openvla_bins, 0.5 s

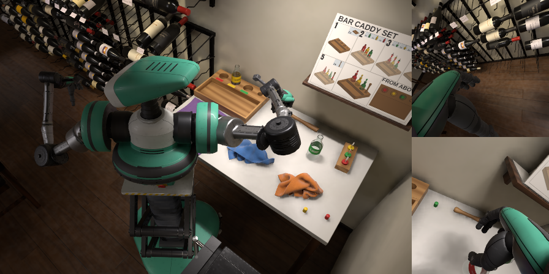R 342 -137 1355, 4 61 80, 83 -47 31, 46, tips 15 16 124, 23 77 126, 6 77 125, -10 40 66, -21 39 59. L -640 -207 1442, 1 64 77, -3 77 -64, 96, tips 15 12 123, 21 -106 124, 4 -106 125, -13 -107 122, -28 -104 102. Base. Camera 1169, -1 -64 -77

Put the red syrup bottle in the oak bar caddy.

159 177 108 127 127 126 123 128 128 128 128 128 128 128 128 128 128 128 128 128 128 128 128 128 128 128 128 128 255 128 128 128 128 128 128 128 128 128 128 128 128 128 128 128 128 128 128
